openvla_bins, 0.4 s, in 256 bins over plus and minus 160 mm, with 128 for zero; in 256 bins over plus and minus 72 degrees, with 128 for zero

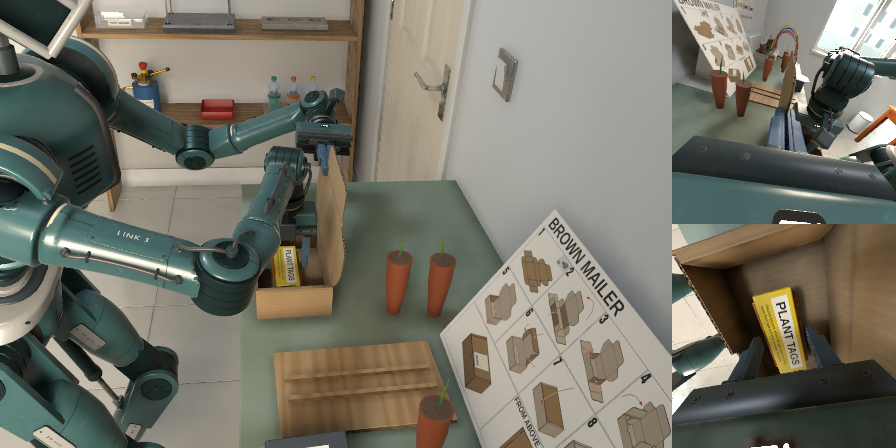R -96 70 1169, -4 83 55, 99 -3 13, 60. L -14 -107 1166, 12 69 -71, -98 -4 -19, 2. Base. Camera 1609, 5 -83 -55

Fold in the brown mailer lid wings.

134 103 80 141 128 129 139 128 128 128 128 128 128 0 128 128 128
